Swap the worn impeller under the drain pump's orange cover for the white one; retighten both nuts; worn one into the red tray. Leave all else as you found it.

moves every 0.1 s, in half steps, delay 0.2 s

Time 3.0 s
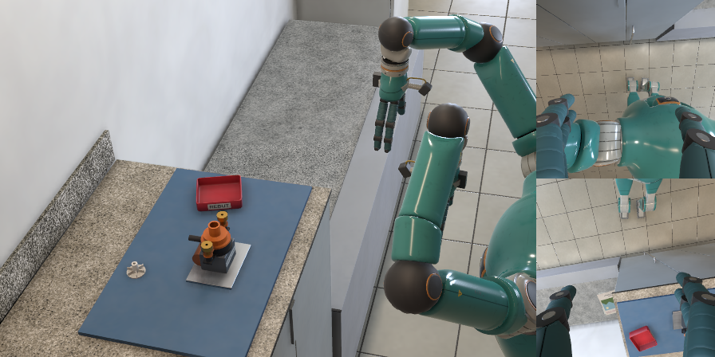C538 R560770637501600500461500408126t500425646i512574647m488574647e614742677 L572769554500600500539500592126t500575645i512426647m488426647e550748492

hold
R502494499e489506505 L502494499
R504478499e476512510 L504480499501500502500e501484502
R504462499501500502500e478494505 L504464499e504468501
R504448499e492470496 L504452499501500502500e508456500
R505440496501500502500e505452490 L506444498e514448498
R503448497e509450489 L504448499e515450495
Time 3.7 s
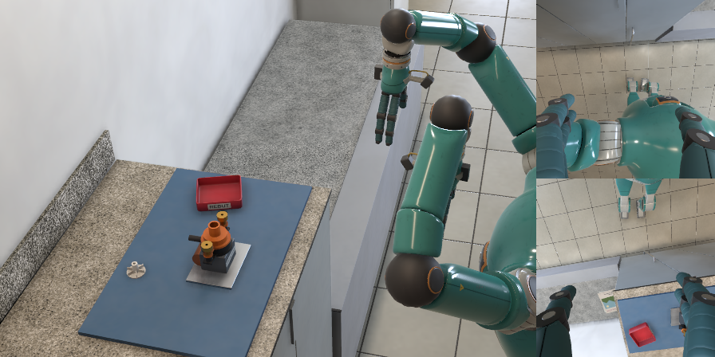C538 R560764636500600501461500408126t500425646i512574647m488574647e611743678 L573763554499600501539500592126t500575645i512426647m488426647e551745492

R502458499e508456491 L502456499e511456495
R501458502e510456491 L500458500501500502500e513456494
R501458502e511456488 L500458500e515456493
R498464501e509462489 L500462500500500500500e513462494
R494476502e505470490 L496474501499500498500e507470496
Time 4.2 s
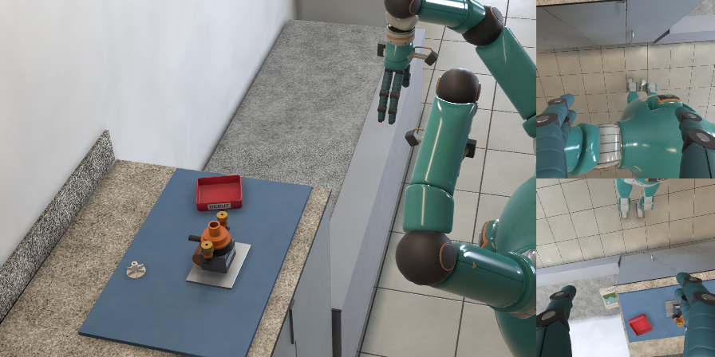C538 R561750636499600501461500408126t500425646i512574647m488574647e613730675 L574750553498600501539500592126t500575645i512426647m488426647e554731491

R489494504499500498500e506478492 L489488504499500496500e506478494
R489508504499500496500 L489502505499500496500
L492506502
R499504503
hold
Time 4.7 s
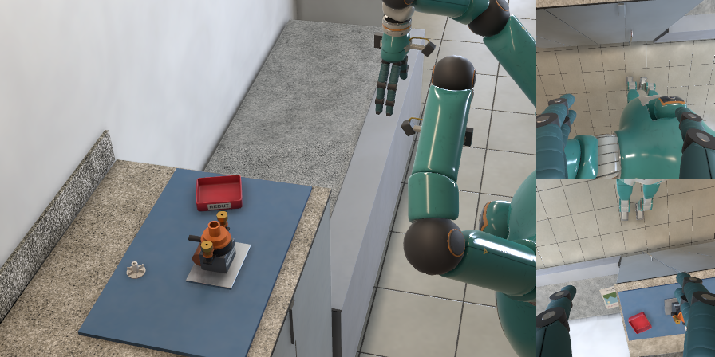C538 R560747636501600500461501408126t500425646i512574647m488574647e615722672 L572746554501600500539500592126t500575645i512426647m488426647e557724490

hold
B501500502
B505501509
B511503520
B518505532
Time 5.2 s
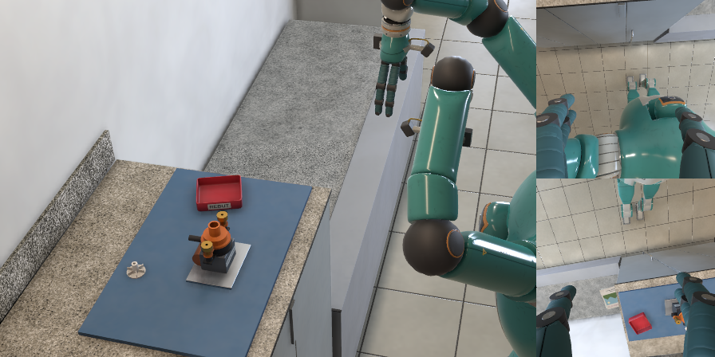C538 R560747636501600500461501408126t500425646i512574647m488574647e614723672 L572746554500600500539500592126t500575645i512426647m488426647e556724490

B524506542
B530508551
B534509560
B537511567
B540512572
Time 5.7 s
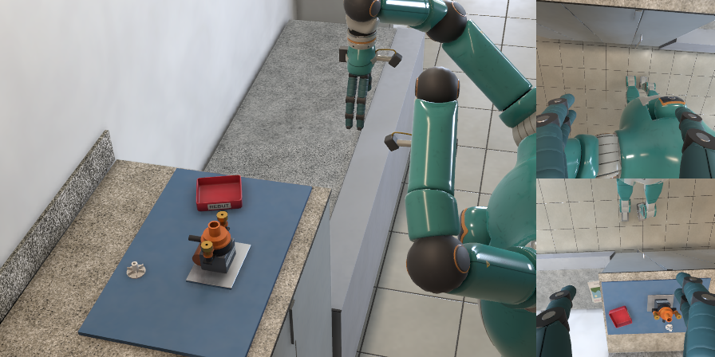C538 R538747624501600500475500403126t500425646i512574647m488574647e591723669 L563746544500600500525500597126t500575645i512426647m488426647e557724480

L500500498 B543513576
B544513578
B544513579
B543513578
B542513575
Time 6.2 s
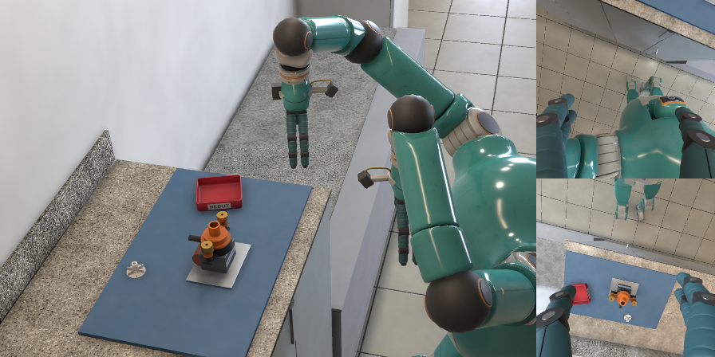C538 R503747593501600501503501400126t500425646i512574647m488574647e543723651 L549746523500600500497500600126t500575645i512426647m488426647e561724461

B539512570
B536510564
B532509557
B527507549
B522506539
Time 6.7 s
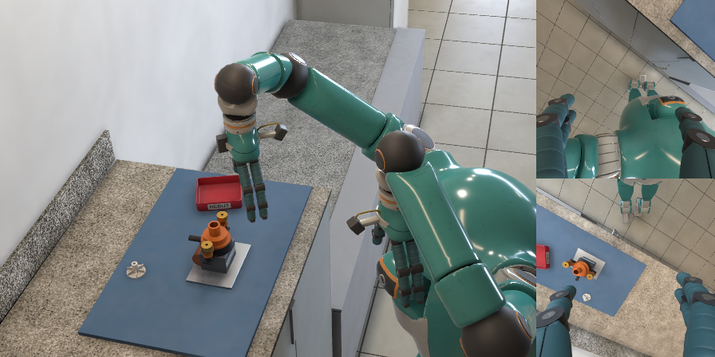C538 R480747555501600501529501404126t500425646i512574647m488574647e502723621 L543746500500600501470499596126t500575645i512426647m488426647e571724443

B516504528
B510502517
hold
hold
hold
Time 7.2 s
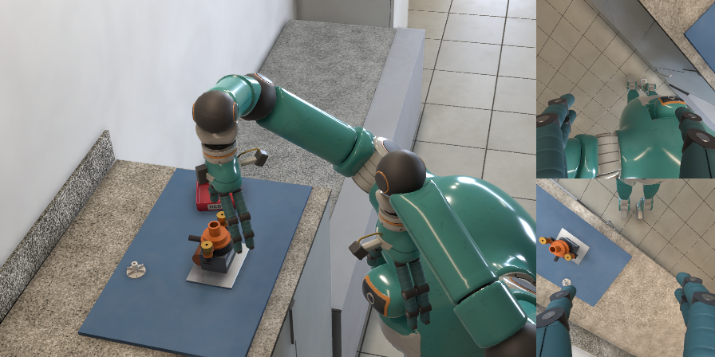C538 R473747537501600501540501408126t500425646i512574647m488574647e485723602 L542746489500600501460499591126t500575645i512426647m488426647e578724435

hold
hold
hold
hold
hold
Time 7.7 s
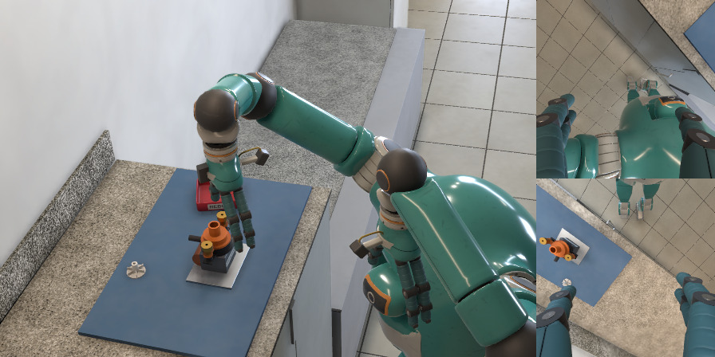C538 R473747538500600501540501408126t500425646i512574647m488574647e485723602 L542746490500600500460499592126t500575645i512426647m488426647e578724435

R498504515499516502500t500505500i500495500m500495500e507490520
R495510534499534502500t500512500i500488500m500488500e514486549
R491526561497558501500t500511500i500489500m500489500e519484580
R486542582498580499500t500510499i500490499m500490499e516496594
R484550590498590499500t500507499i500489499m500489499e512510596
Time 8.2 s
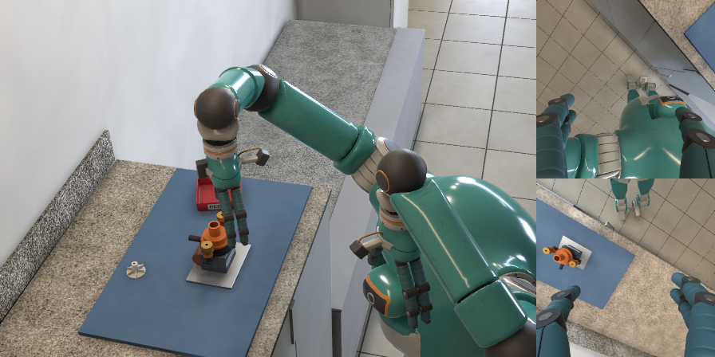C538 R473749542500600500523500403114t500433646i512565647m488565647e486721607 L542746490500600501460499592126t500575645i512426647m488426647e578724435

R484558590501594498500t500506500i500489500m500489500e512522594
R484556590500594500500t500506500i500488500m500488500e516524589
R484556590500594500500t500506500i500487500m500487500e520528587
R486558591500594500500t500508500i500488500m500488500e523532582
R486556591500594500500t500508500i500488500m500488500e528534580
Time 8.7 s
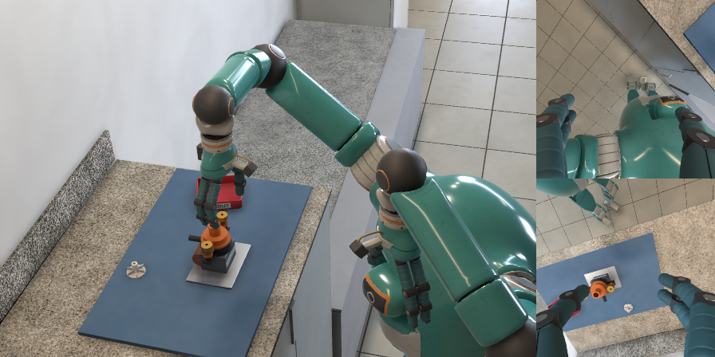C538 R468763567500600500442500418087t500444646i512549647m488549647e491724633 L542746490500600501460499592126t500575645i512426647m488426647e578724435

R484558590499594497500t500509500i500488500m500488500
R484556590498596499500t500509500i500488500m500488500
R484560590500596500500t500509500i500488500m500488500
R485560588500594500500t500511500i500495500m500495500
R485560588501594498500t500512500i500495500m500495500
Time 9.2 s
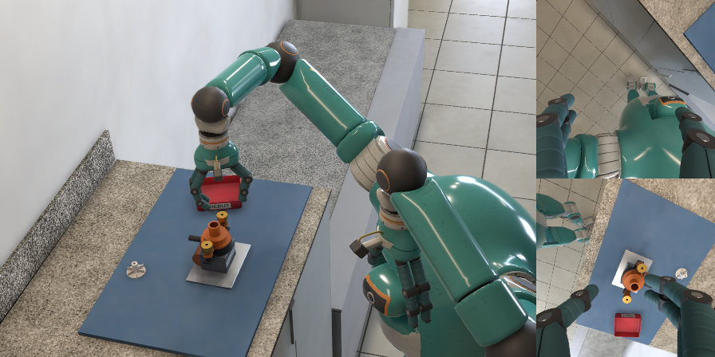C538 R465779591500600499400500494057t500457646i512531647m488531647e498735654 L542746490500600501460499592126t500575645i512426647m488426647e578724435

R486560586501592498500t500512500
R486554577500582500500t500503499i500497499
R490548563502570501500t500513496i500488497m500488497
R492536543502552501500t500503500i500499500m500499500
R494526527500534500500t500512498i500493499m500492498
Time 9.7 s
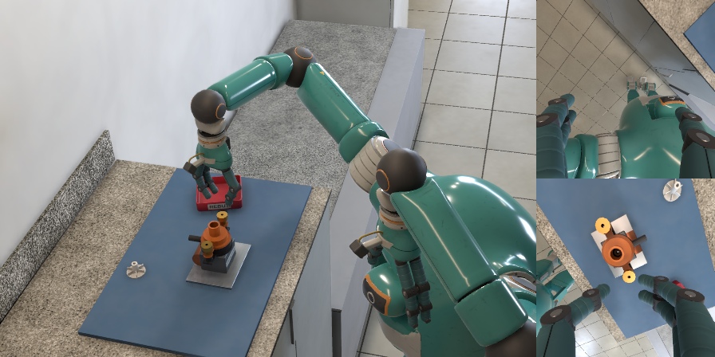C538 R461795613500600500427501569036t500471645i512524646m488524647e507747669 L542746490500600500460499592126t500575645i512426647m488426647e578724435

R498514512500518500500t500499502i500505502m500505502
Ri500504501m500504501
R500500500
hold
R501498498
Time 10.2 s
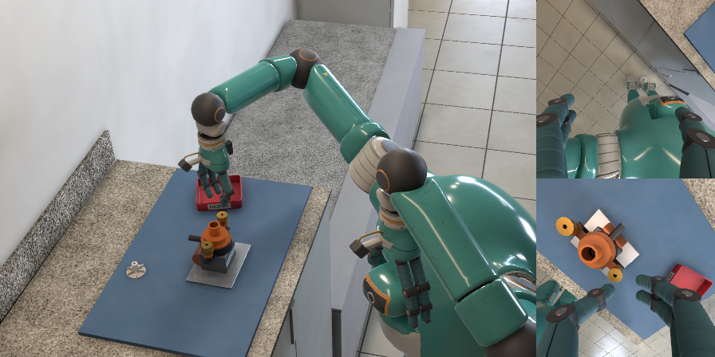C538 R460800618500600500445500583027t500477645i512521646m488521646e511751672 L542746490500600500460500592126t500575645i512426647m488426647e578724435

R504496489
R506494478
R507498476
R506504481
R503504490
hold
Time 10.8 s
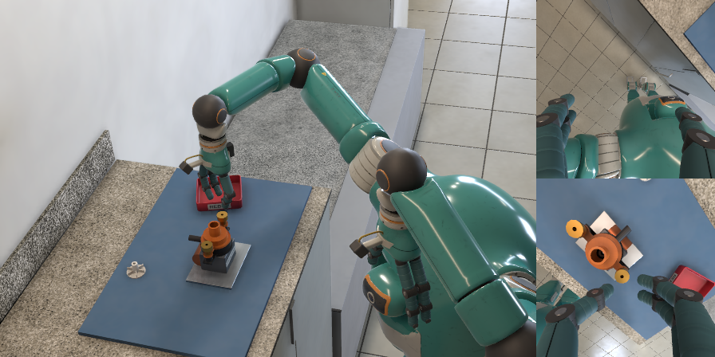C538 R461799615500600500444500583030t500476646i512523647m488523647e509749671 L542746490500600500460500592126t500575645i512426647m488426647e578724435

R500500500
hold
R500502500500506500500
R498508499500538500500
R498514499500570500500
R498522499500578500500
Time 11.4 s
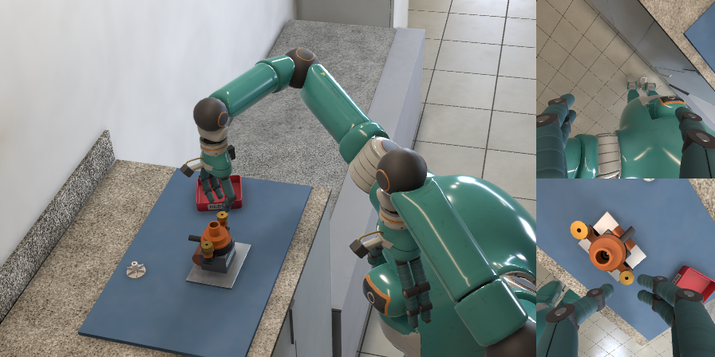C538 R461799614500600500445500583030t500476646i512523647m488523647e509749671 L542746490500600500460500592126t500575645i512426647m488426647e578724435

R498528499500568500500
R500528500500542500500
R500524500
R502520501
R500518500
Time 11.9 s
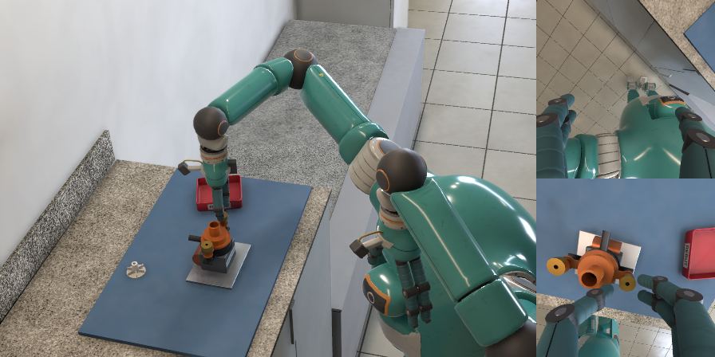C538 R461805613500600500500500600030t500476646i512523647m488523647e509750670 L542746490500600500460500592126t500575645i512426647m488426647e578724435

hold
R500504500
hold
hold
Rt500504500i500496500m500496500
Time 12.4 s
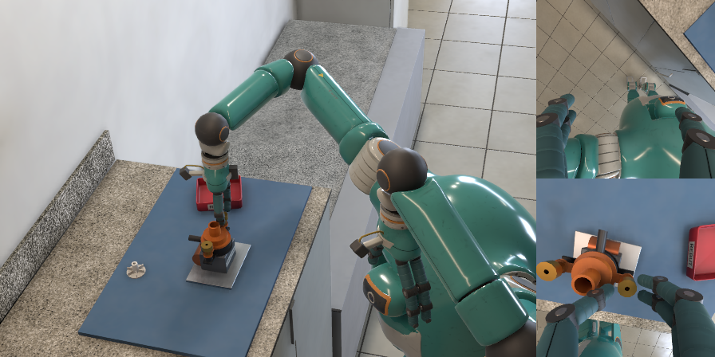C538 R461809613500600500501500600030t500476645i512523647m488523647e509750671 L542746490500600500460500592126t500575645i512426647m488426647e578724435

R498502499i500495500m500495500
Rt500505500i500495500m500495500
Rt500505500i500495500m500495500
Rt500503499i500498499m500497499 L500500500
Rt500511496i500491497m500491497
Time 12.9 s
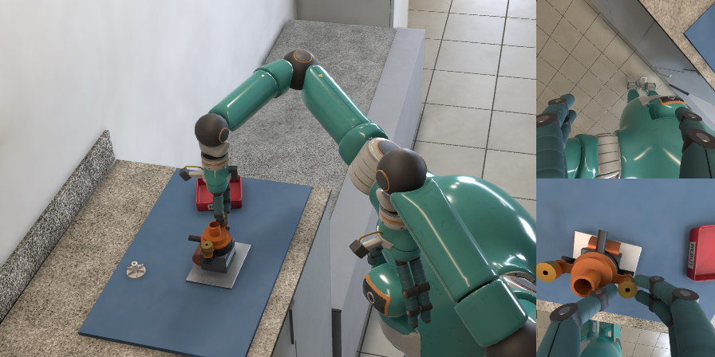C538 R461809613500600500501500600021t500481645i512519647m488519647e509750671 L542746490500600500460500592126t500575645i512426647m488426647e578724435

R498500499500498500500t500520490i500484493m500484493
R500500500500486500500t500522489i500483493m500482493
R500500500500466500500t500522490i500483494m500482493
R500498500500434500500t500521490
R500498500500406500500i500484494
R500498500500392500500i500485494
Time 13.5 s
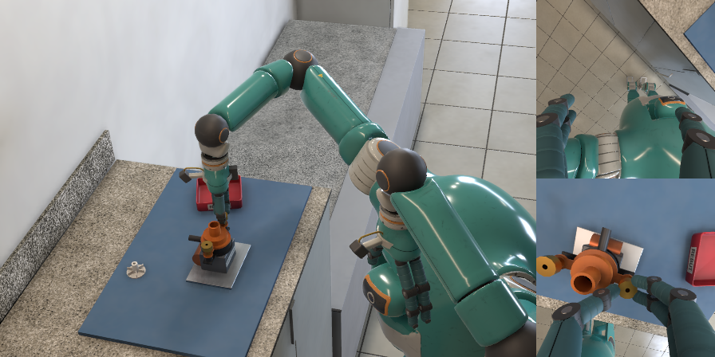C538 R461809613500600500488500599014t500485644i512515645m488516646e509750671 L542746490500600500460500592126t500575645i512426647m488426647e578724435

R499498502500390500500t500519491m500484494
R499498502500390500500i500486494m500485494
R499498502500388500500t500518492i500487495
R497498501500388500500m500486495
R497498501500390500500
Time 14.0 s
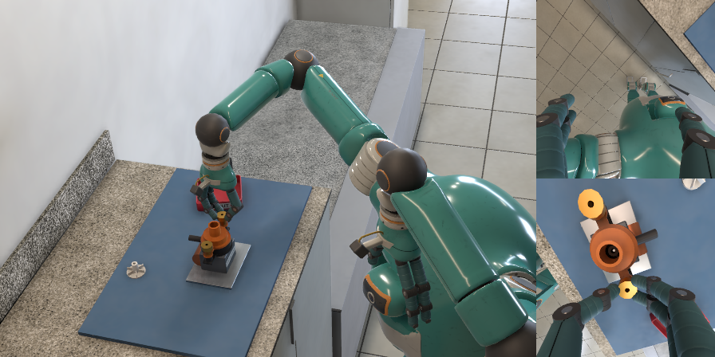C538 R462809614500600500412500548014t500484644i512515646m488515646e509751671 L542746490500600500460500592126t500575645i512426647m488426647e578724435

R497498501500390500500t500517492i500488495m500487495
R497500501500390500500
R497498501502390501500t500517493i500489496m500488495
R496498500501388503500t500516493
R497500498500388500500
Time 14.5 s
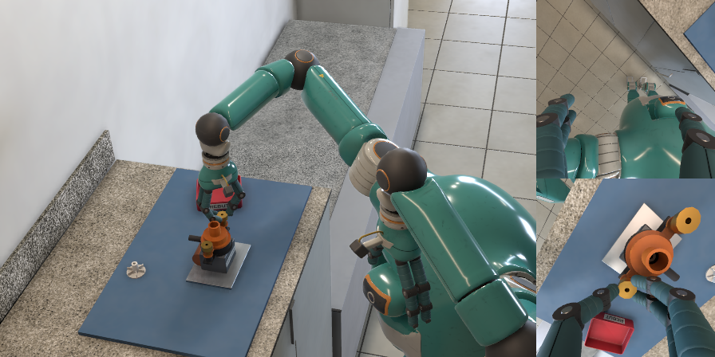C538 R462809614501600500414501449014t500484645i512515646m488515646e509751671 L542746490500600500460500592126t500575645i512426647m488426647e578724435

R499502497503388499500
R499500497503388499500t500514494m500489496
R499500497502388501500i500489496
R499500497502388501500m500490496
R501500498503388499500
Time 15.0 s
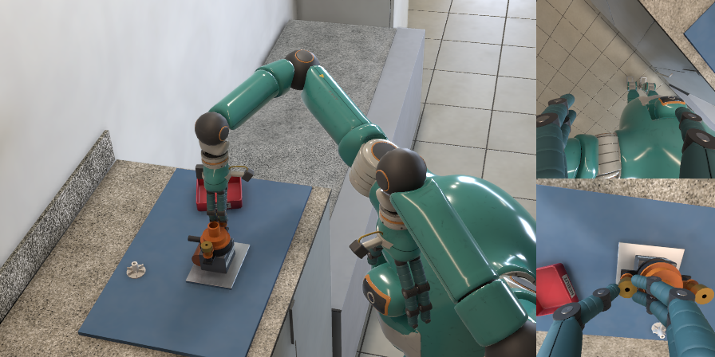C538 R461809614500600500498500400014t500484645i512515646m488515646e509751671 L542746490500600500460500592126t500575645i512426647m488426647e578724435

R501500498503388499500t500514494i500490496m500491496
R502500497500388500500t500513494
R502500497500388500500
R502500497502390501500t500515494i500490496m500490497
R502498497502390501500t500517493i500489496m500489496
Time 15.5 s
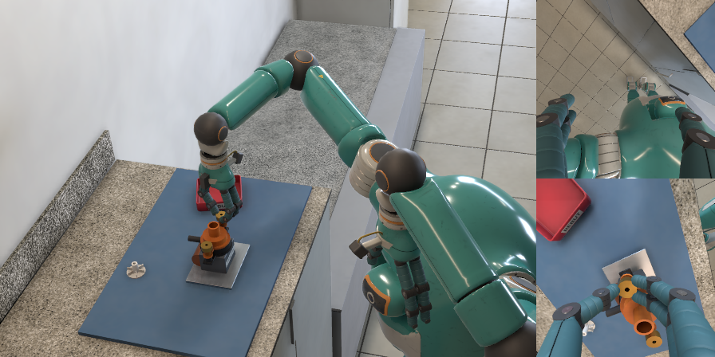C538 R460809614500600500585500448014t500484645i512515646m488515646e509751671 L542746490500600500460500592126t500575645i512426647m488426647e578724435

R502498497501390498500i500488495
R501500498501388498500
R504500497500396500500
R503498499500436500500
R503500499500476500500
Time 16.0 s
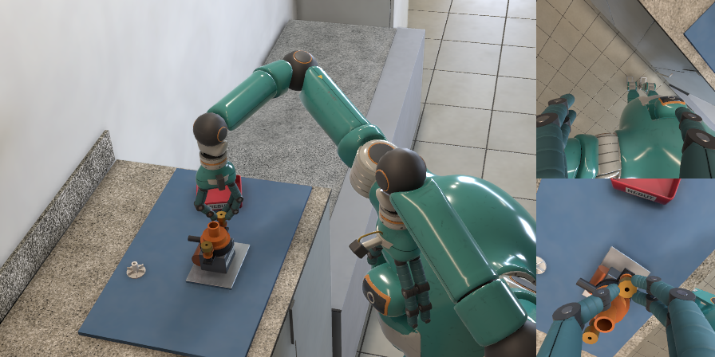C538 R460809614500600500593500536014t500484645i512515646m488515646e508751671 L542746490500600500460500592126t500575645i512426647m488426647e578724435

Rt500516493i500489496m500490496
hold
Rt500512495i500492497m500493497
R503498499t500504498i500497499m500497499
R503494499500508500500t500499500i500501500m500501500
R502488501500548500500t500498500i500502500m500502500
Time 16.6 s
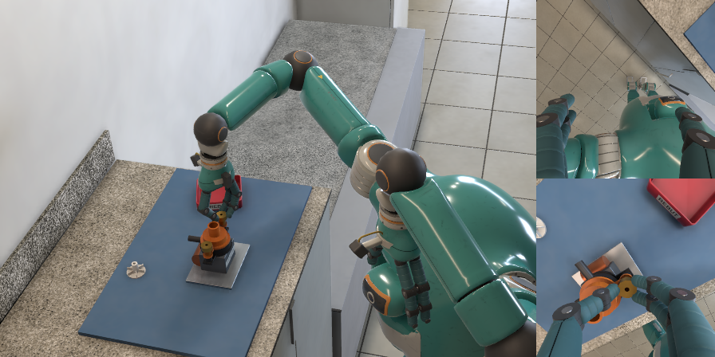C538 R461809614500600500572500570015t500484645i512516646m488515646e509751671 L542746490500600500460500592126t500575645i512426647m488426647e578724435

R500482500500590500500t500497500i500503500m500503500
R500486500500610500500t500497500i500504500m500504500
R499496502500614500500t500497500m500504500
R499500502498614499500t500497500i500503500m500504500
R501500503498614499500i500502500
